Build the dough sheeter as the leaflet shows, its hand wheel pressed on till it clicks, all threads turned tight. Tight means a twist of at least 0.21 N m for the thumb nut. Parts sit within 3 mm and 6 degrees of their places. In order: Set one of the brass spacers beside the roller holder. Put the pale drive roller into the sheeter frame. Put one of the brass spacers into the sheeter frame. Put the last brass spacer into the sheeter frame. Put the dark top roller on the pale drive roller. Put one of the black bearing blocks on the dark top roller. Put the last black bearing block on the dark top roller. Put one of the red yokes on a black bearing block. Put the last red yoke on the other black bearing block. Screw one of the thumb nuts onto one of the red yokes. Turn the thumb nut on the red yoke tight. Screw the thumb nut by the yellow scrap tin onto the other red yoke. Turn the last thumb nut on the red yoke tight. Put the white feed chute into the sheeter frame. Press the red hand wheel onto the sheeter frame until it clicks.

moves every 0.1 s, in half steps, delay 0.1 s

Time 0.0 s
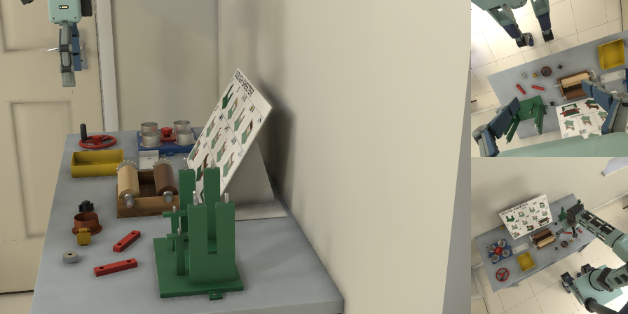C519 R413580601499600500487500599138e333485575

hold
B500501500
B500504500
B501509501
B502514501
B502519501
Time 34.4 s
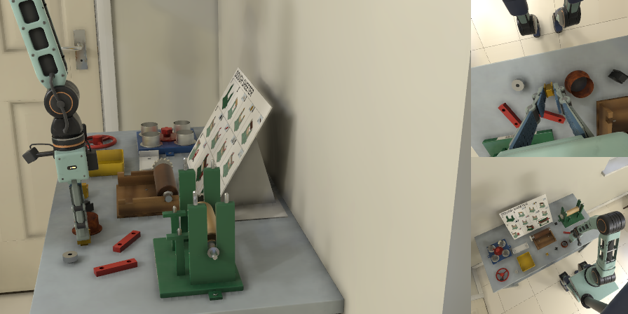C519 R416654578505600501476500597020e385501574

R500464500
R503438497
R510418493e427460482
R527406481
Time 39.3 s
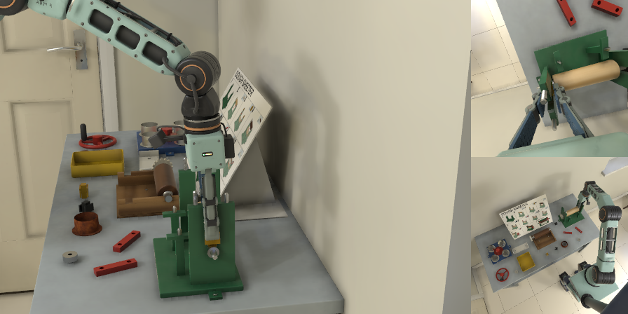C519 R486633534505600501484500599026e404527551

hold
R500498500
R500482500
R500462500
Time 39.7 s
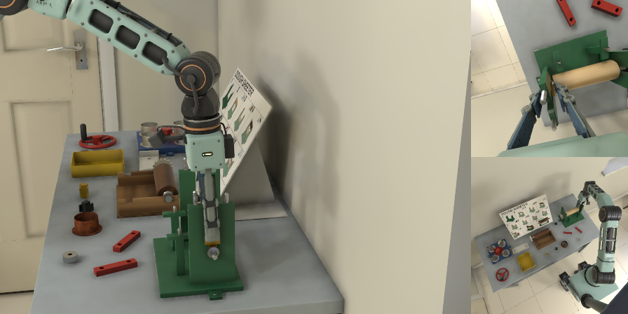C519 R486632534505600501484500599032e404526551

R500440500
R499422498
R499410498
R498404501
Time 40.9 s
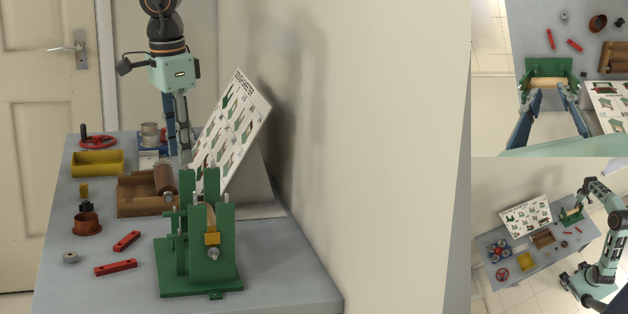C519 R468605558507600507451498587040e381501559

R433536591506464498500
R435536590506462498500
R435536590506462498500
R433536591506462498500
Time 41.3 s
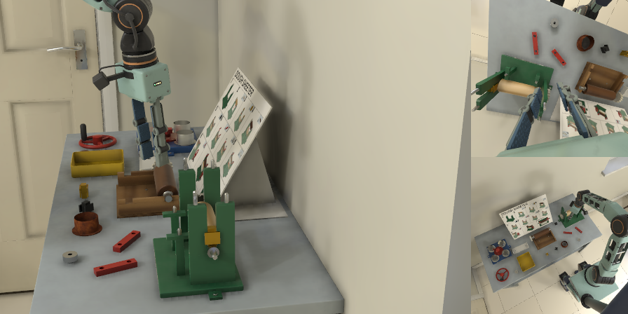C519 R453613577507599512428496570040e374496563

R433536591505462496500
R433538591505462496500
R433538591506462498500
R433536591506462498500
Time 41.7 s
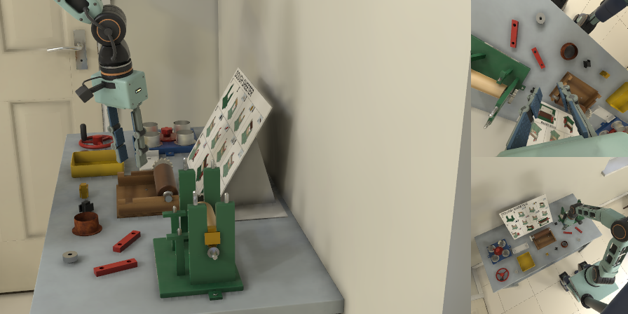C519 R438621597505598517411497546040e371494566

R433536591506462498500
R433536591504462499500
R433536591506462498500
R433536593506464498500
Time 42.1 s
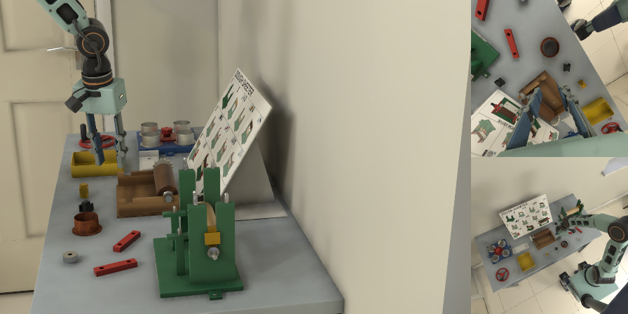C519 R423629617501598521402497519040e374495571

R435536590505464496500
R436536588505464496500
R442536575506468498500
R457536556504476499500
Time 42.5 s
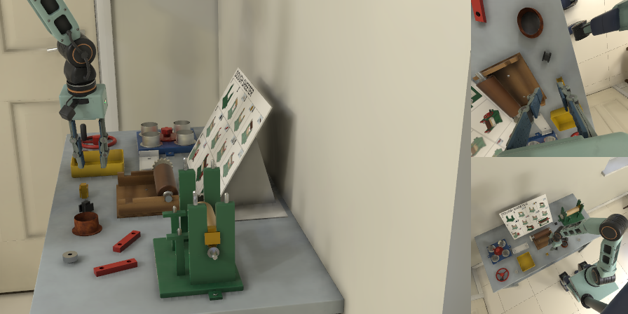C519 R409637636498597524400500492040e380498579

R477534533502486499500
R490530514
R499518503
R500506500
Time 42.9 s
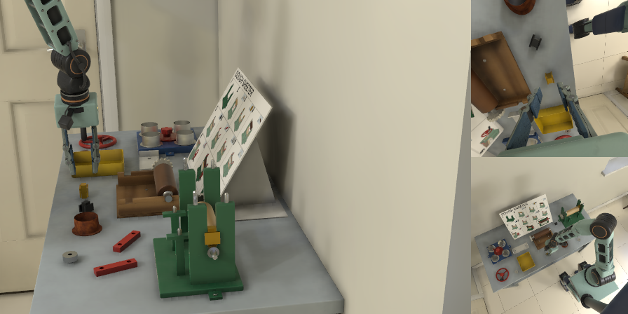C519 R404644642496597525401500483040e385502583

hold
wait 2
R500500500
R500502500
R496514495
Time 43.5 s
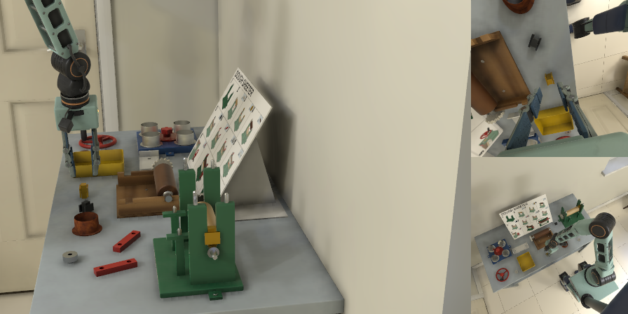C519 R405644642496597525401500483040e385502583

R493526492500502500500
R494536494
R497540499
R500536500
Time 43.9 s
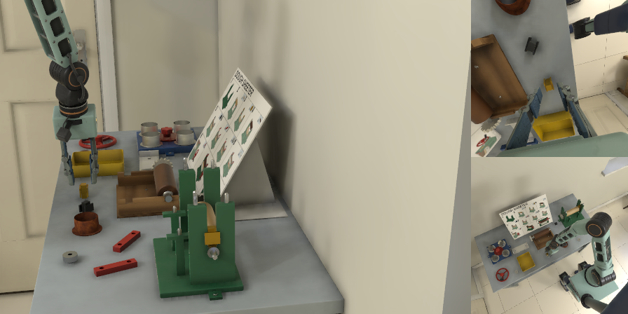C519 R404651641496597525401500484040e389506586

R500524500500500500460
R499512498
R500504500
hold
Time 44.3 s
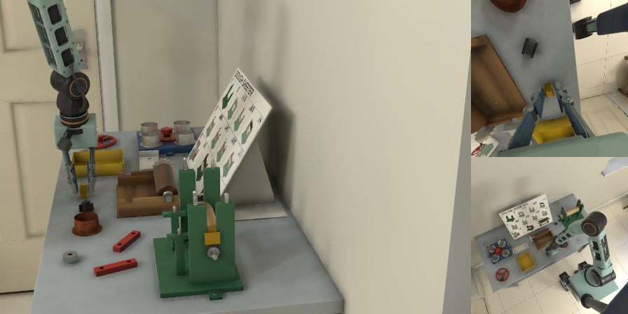C519 R404655640496597525401500484021e391508588

hold
hold
R500496500
R500482500
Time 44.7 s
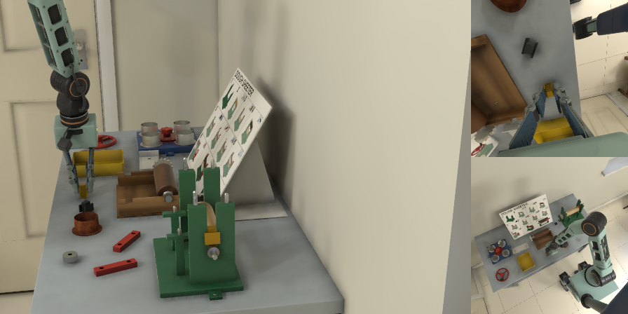C519 R404655640496597525401500484020e391508588

R502464499
R505438496500502500500
R510418491501506502500
R524408476501516502500
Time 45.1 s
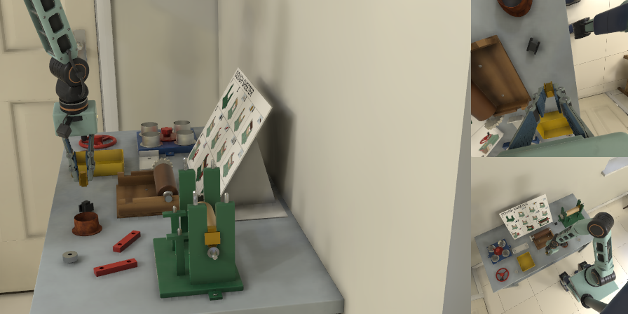C519 R405642640497597525401500486020e383500581

R543410463502526499500
R561424449500536500500
R575440438501544502500
R581452432501550502500
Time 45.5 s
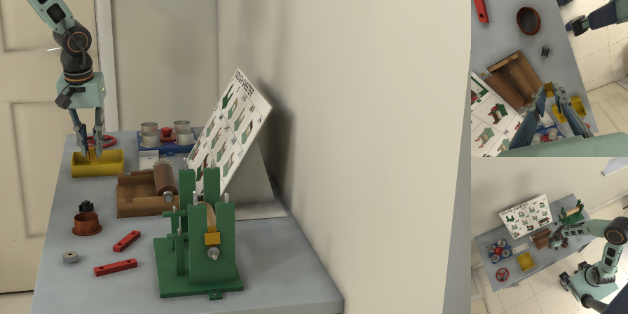C519 R417625630503597525401500512020e370493573

R584460427500550500500
R582462427499550498500
R582462429499550498500
R582462429499550498500
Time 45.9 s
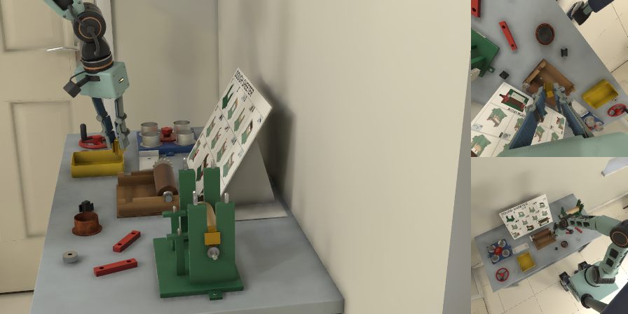C519 R435617614512597523412500548020e366491570

R584462427500550500500
R582462427500550500500
R582462429497550499500
R580464430497550499500
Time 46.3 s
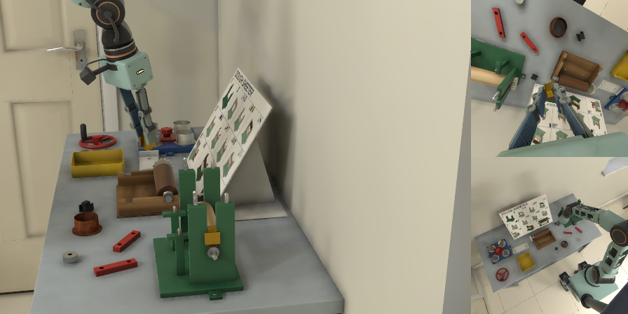C519 R453608598519597517436499577020e368492569

R582462429499552498500
R582462429499550498500
R577466433499548498500
R564480444499540498500
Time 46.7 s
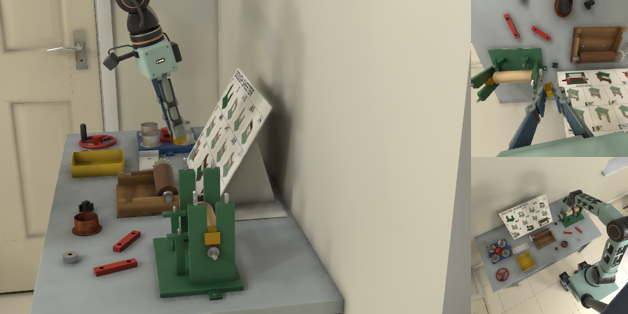C519 R471601584524597508469500595020e375495569

R547496457499530498500
R526514477499516498500
R510520493499506498500
R502514499
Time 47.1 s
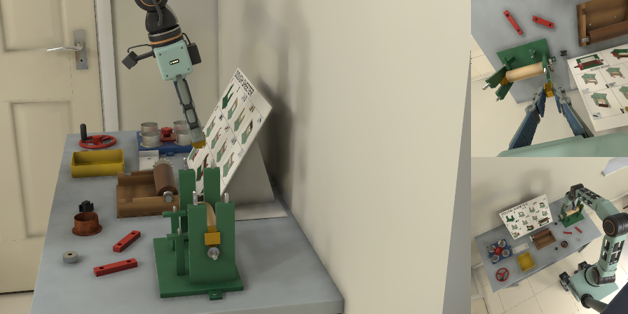C519 R478602578525597504483500599020e380498569

R500506500500500500500
hold
hold
hold
R500514500
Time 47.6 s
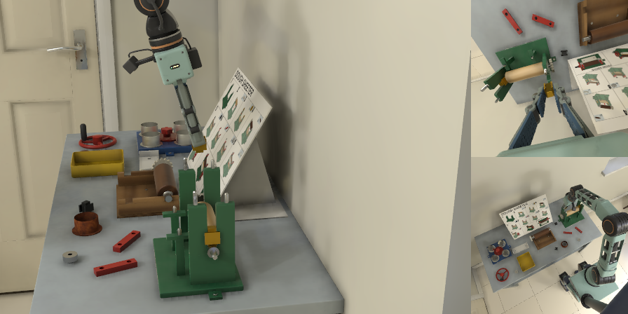C519 R478603578525597504483500599020e380499569

R499528498501500502500
R499538498
R497538499501500502500
R498530501501500502500
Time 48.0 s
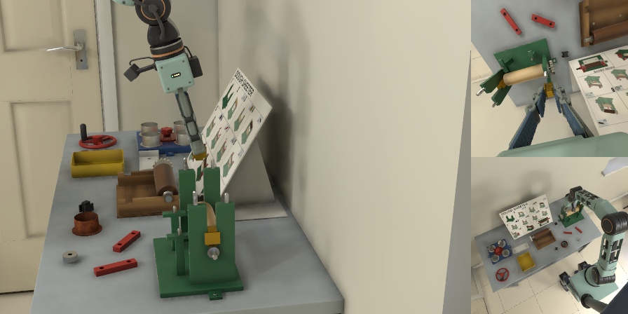C519 R478610577524597504483500599020e384501569

R500522500
R500516500
R498518501
R500528500
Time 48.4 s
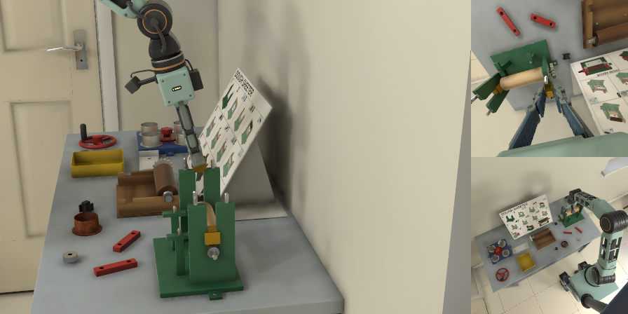C519 R478615578524597505483499599020e385502569

R500540500
R498550501
R498554501
R498550501
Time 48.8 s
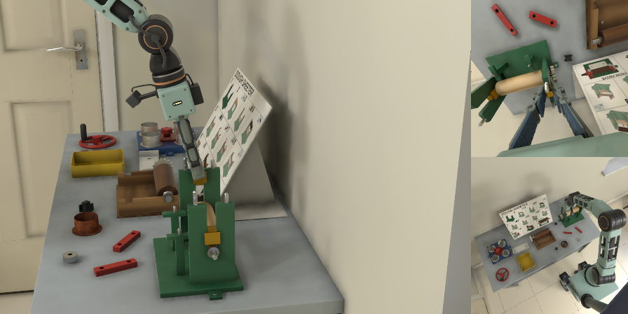C519 R477624577524597505483499599020e390506569

R498544501
R498532501
R498520501
R498510501
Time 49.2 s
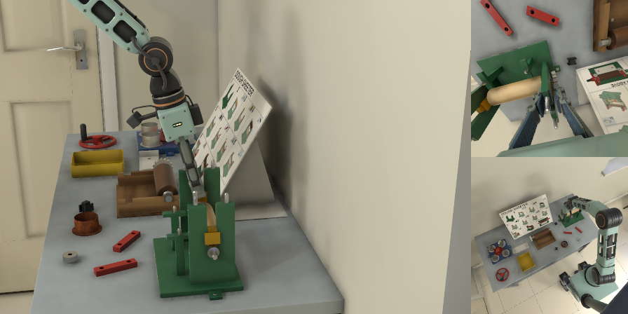C519 R477633577524597504483500599020e393509569

hold
hold
hold
hold
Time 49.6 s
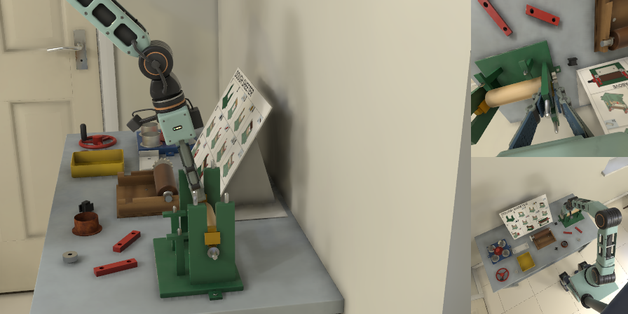C519 R477633577524597504483500599020e393509569

hold
R498502501501500502512
hold
hold
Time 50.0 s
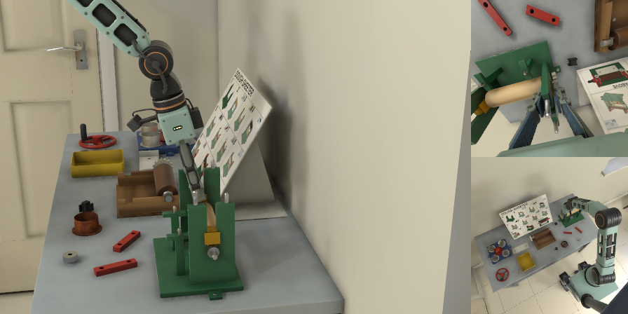C519 R477633577524597504483500599020e393509569

hold
hold
hold
R504498499
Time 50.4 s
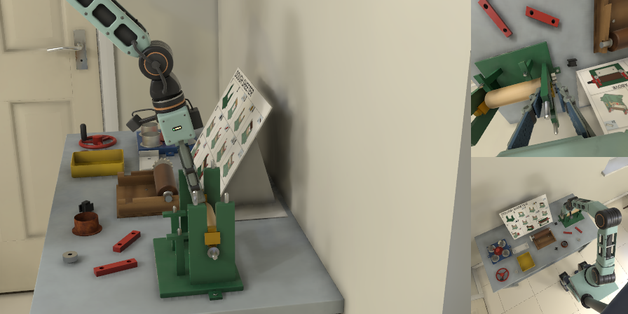C519 R477633578523597505483499599032e393509569

R502486499
R500470500
R500444500
R500426500
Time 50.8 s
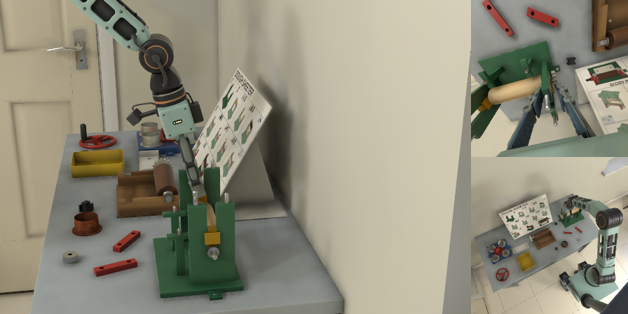C519 R477627577523597505483499599032e391506569

R502410499
R501406502500502500500
R494418521504516501500
R484430547507532502536
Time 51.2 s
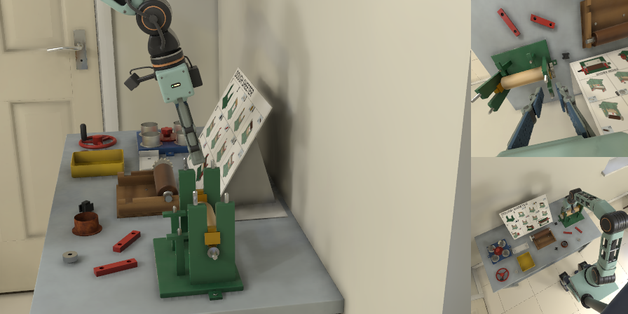C519 R477608579524597505488498599032e382500570

R475464571509548503500
R469494588514560504500
R469516592516564503500
R467522593514562504500
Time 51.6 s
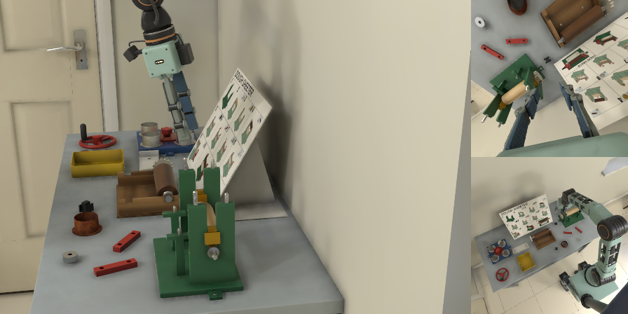C519 R471604597523597504530489595066e377497580

R467530593514562504500
R465542595516564503500
R467558593516564503500e509512548
R469566588516562503500
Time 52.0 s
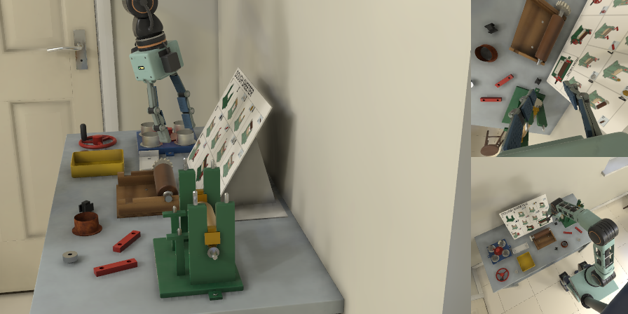C519 R463613617522598503570482570068e377498591

R471572585514560504500
R469576586514558504500
R473570578513552502500
R475564567513546502500
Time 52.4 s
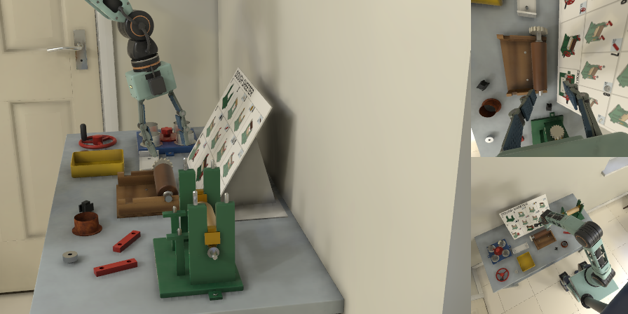C519 R456629635520598503593480532068e380504605

R485550545509532501500
R492536521504516501500
R497520505
R498508501
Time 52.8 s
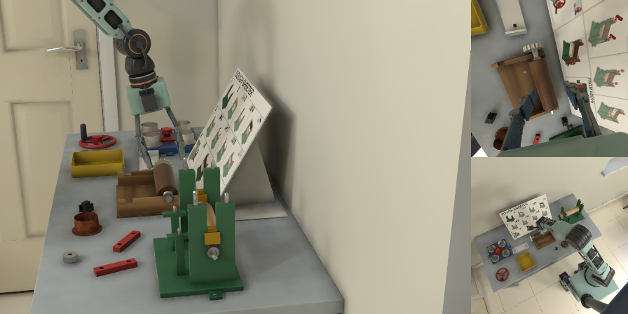C519 R454638641520598503596480517068e382508612

hold
hold
hold
R501512496
R499528492
